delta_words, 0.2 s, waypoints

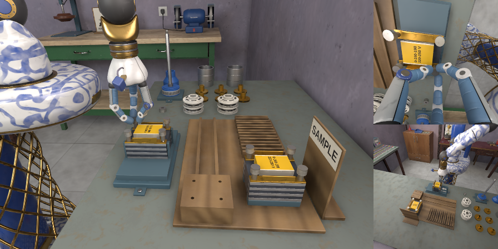R -139 259 541, 0 100 1, -88 -1 47, 13, tips 0 -15 146, 14 1 146, -9 12 146. Base. Camera 355, -2 47 88, 100 3 0

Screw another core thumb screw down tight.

R right 0 ccw 29 open 6t500497499i502502499m496501499 B500500500
